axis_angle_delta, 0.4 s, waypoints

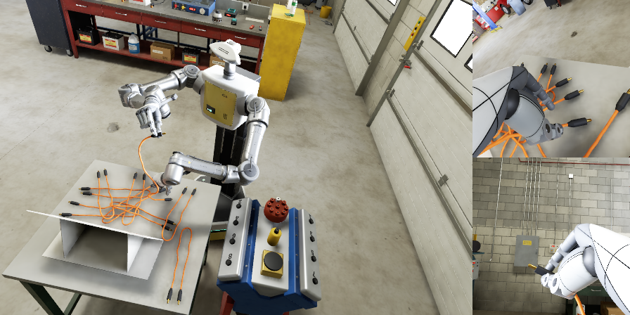R 728 130 550, 44 74 -50, 72 4 69, 0, tips 17 39 133, 18 59 135, 7 49 68, -11 47 60. L 641 72 112, -5 4 -100, 14 99 3, 15, tips 15 -29 134, 17 -72 135, 7 -47 80, -11 -44 72. Base. Camera 1291 748 1200, -67 -33 -66, -55 83 14

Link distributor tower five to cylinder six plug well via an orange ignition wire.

right position: 0.0 0.0 0.0; rotation: -0.94 -0.21 0.26 0.1; thumb: 0.3 3.2 -1.5; index: 0.6 -2.9 -1.6; middle: 0.0 0.0 0.0; ring: 0.0 -0.1 0.0
left position: -2.0 0.0 -7.1; rotation: 0.09 0.59 -0.80 5.8; gripper: 1.5; thumb: 0.0 0.0 0.0; index: 0.0 0.0 0.0; middle: 0.0 0.0 0.0; ring: 0.0 0.0 0.0
base: 0.0 0.0 0.0
